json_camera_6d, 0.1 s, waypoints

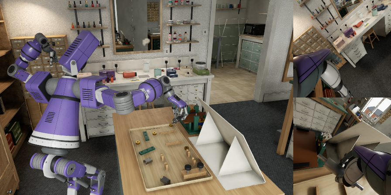R 190 111 1271, 1 93 37, 87 17 -46, 25, tips 18 27 124, 24 68 125, 5 66 125, -10 43 56. L -735 -277 1731, 2 93 37, 2 37 -93, 96, tips 15 12 123, 21 -106 124, 4 -106 125, -13 -107 122. Base. Camera 1580, -2 -93 -37
{"right": {"position": [0.190, 0.111, 1.271], "rotation": [0.492, -0.333, 0.805, 0.871, 0.172, -0.461], "gripper": 0.025, "thumb": [0.018, 0.027, 0.124], "index": [0.024, 0.068, 0.125], "middle": [0.005, 0.066, 0.125], "ring": [-0.010, 0.043, 0.056]}, "left": {"position": [-0.735, -0.277, 1.731], "rotation": [0.999, -0.030, 0.013, 0.024, 0.372, -0.928], "gripper": 0.096, "thumb": [0.015, 0.012, 0.123], "index": [0.021, -0.106, 0.124], "middle": [0.004, -0.106, 0.125], "ring": [-0.013, -0.107, 0.122]}, "base": [0.000, 0.000, 0.000]}

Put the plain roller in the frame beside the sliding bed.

{"right": {"position": [0.232, 0.072, 1.317], "rotation": [0.213, -0.372, 0.903, 0.977, 0.063, -0.205], "gripper": 0.011, "thumb": [0.021, 0.069, 0.104], "index": [0.021, 0.047, 0.118], "middle": [0.005, 0.045, 0.115], "ring": [-0.010, 0.043, 0.056]}, "left": {"position": [-0.734, -0.277, 1.732], "rotation": [1.000, -0.028, 0.004, 0.014, 0.373, -0.928], "gripper": 0.096, "thumb": [0.015, 0.012, 0.123], "index": [0.021, -0.106, 0.124], "middle": [0.004, -0.106, 0.125], "ring": [-0.013, -0.107, 0.122]}, "base": [0.000, 0.000, 0.000]}
